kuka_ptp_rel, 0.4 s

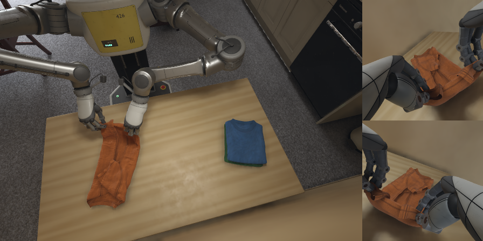R joints 114 56 -111 135 -126 68 -46, 494 -135 119, 10 17 -98, 96 -29 5, 1, tips 18 45 132, 25 62 135, 6 62 135, -11 57 132. L joints 78 50 -83 132 41 -64 91, 541 -14 117, -4 -19 -98, -91 41 -4, 0, tips 18 -46 132, 24 -62 135, 6 -62 135, -11 -58 131. Torso joints 577. Base. Camera 926 111 871, -44 11 -89, 23 97 0

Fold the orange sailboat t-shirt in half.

R: PTP_REL {A1 4.36, A2 4.69, A3 -2.41, A4 -5.88, A5 6.47, A6 -7.29, A7 -11.04}
R: GRIP(0.0)
L: PTP_REL {A1 5.73, A2 -0.83, A3 1.19, A4 -5.62, A5 9.29, A6 2.72, A7 -3.87}
SET_torso({t1 -4.7})
